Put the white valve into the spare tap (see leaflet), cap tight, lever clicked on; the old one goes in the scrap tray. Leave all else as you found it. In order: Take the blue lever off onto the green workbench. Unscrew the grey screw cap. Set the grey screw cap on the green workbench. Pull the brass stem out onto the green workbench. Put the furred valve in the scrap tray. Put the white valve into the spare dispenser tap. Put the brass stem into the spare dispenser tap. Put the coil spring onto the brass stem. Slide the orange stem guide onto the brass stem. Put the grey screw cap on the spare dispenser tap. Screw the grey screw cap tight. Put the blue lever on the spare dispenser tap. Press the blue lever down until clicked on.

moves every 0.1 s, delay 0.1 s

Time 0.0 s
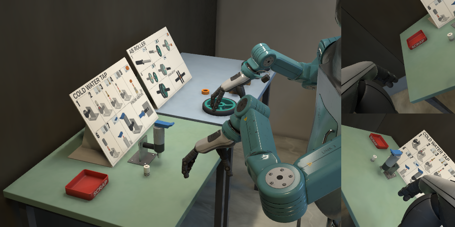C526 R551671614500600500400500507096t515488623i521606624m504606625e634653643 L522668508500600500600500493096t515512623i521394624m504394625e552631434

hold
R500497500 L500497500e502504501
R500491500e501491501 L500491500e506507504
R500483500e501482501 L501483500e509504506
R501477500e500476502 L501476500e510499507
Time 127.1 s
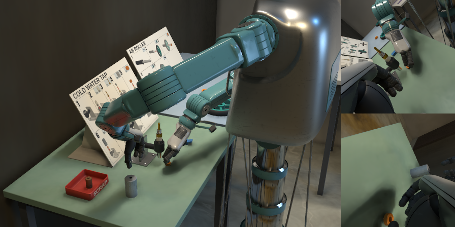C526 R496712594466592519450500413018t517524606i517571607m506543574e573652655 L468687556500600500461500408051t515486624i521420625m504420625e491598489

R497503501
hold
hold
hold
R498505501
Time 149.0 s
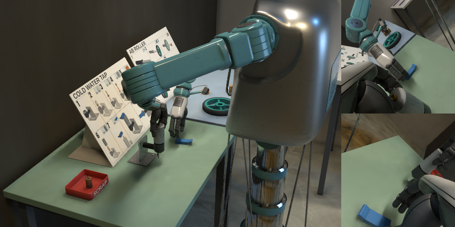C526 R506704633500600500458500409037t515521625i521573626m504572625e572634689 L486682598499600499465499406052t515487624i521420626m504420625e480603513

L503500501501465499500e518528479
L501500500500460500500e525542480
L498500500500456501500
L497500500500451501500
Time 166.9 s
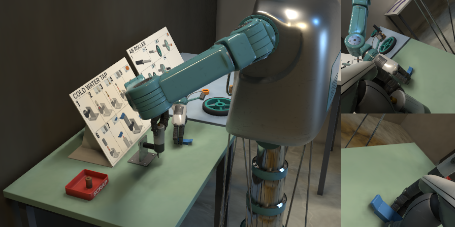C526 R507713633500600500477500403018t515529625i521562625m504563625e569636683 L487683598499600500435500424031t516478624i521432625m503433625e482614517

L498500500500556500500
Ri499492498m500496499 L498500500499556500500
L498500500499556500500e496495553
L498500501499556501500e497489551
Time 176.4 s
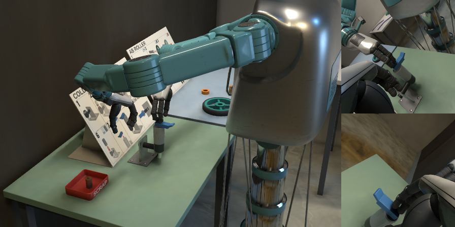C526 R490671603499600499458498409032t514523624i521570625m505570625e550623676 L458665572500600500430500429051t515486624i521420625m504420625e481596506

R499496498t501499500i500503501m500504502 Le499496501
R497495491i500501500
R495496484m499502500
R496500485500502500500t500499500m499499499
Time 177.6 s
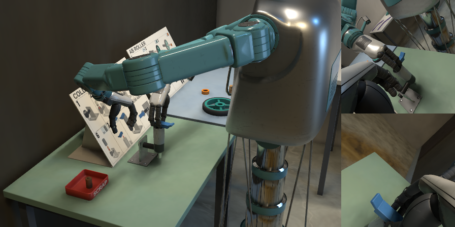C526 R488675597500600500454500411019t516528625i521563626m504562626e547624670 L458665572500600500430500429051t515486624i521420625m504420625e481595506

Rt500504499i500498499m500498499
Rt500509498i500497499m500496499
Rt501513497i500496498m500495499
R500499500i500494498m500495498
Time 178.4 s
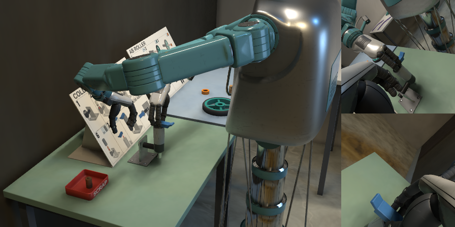C526 R488674597500600500454500411017t515530624i521562625m504562626e547623670 L458665572500600500430500429051t515486624i521420625m504420625e481595506

hold
R500498499t501508498i499495499m500496499
Rt500503500i500498500m500499500
Rt500499500i500501500m500501500
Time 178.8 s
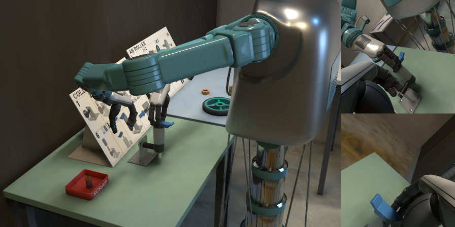C526 R488674597500600500454500411017t515529624i521562625m504562626e547623670 L458665572500600500430500429051t515486624i521420625m504420625e481595506

R500498500t500499500i500501500
R500496500t500499499i500502499m500502499
R500495501t500498500i500503500m500503500
R500493501t500495500i500506500m500507500
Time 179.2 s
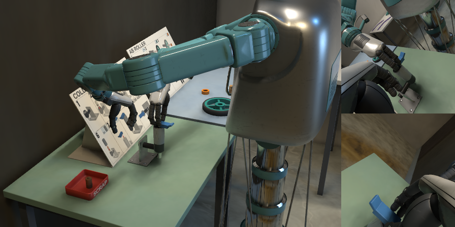C526 R488672597500600500455500411022t515527624i521565625m504564626e547623671 L458665572500600500430500429051t515486624i521420625m504420625e481595506

R500490500t500493500i500508500m500509500
R500487500t500495500
R501485501
R504483506
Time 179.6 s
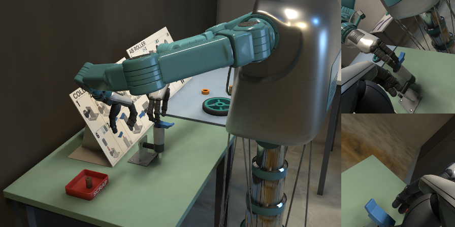C526 R488668597500600500455500411036t515521624i521572625m504573626e546621671 L458665572500600500430500429051t515486624i521420625m504420625e481595506

R508482512
R515486522
R520491530
R523495534e521497534
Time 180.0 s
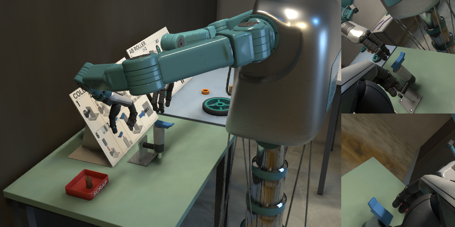C526 R494661605500600500454500411037t515521624i521572625m504573626e551619681 L458665572500600500430500429051t515486624i521420625m504420625e481595506

R524499534e524497533
R521501530
R517502525
R513503519
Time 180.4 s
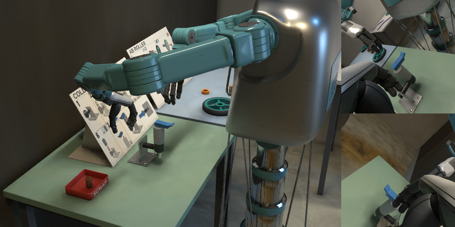C526 R503661618500600500454500411037t515521624i521572625m504573626e561618693 L458665572500600500430500429051t515486624i521420625m504420625e481595506

R509502513
R505501507
hold
R500500500
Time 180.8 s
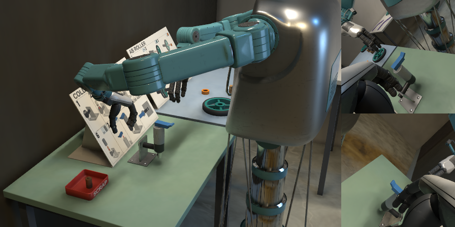C526 R506662622500600500454500411037t515521624i521572625m504573626e564618696 L458665572500600500430500429051t515486624i521420625m504420625e481595506

hold
hold
hold
hold
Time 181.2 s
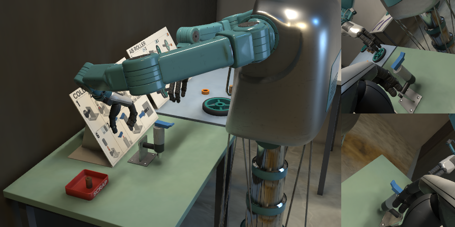C526 R506661622500600500454500411037t515521624i521572625m504573626e564618696 L458665572500600500430500429051t515486624i521420625m504420625e481595506

hold
hold
hold
hold
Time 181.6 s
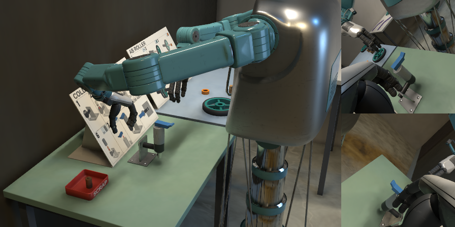C526 R506661622500600500454500411037t515521624i521572625m504573626e564618696 L458665572500600500430500429051t515486624i521420625m504420625e481595506

done
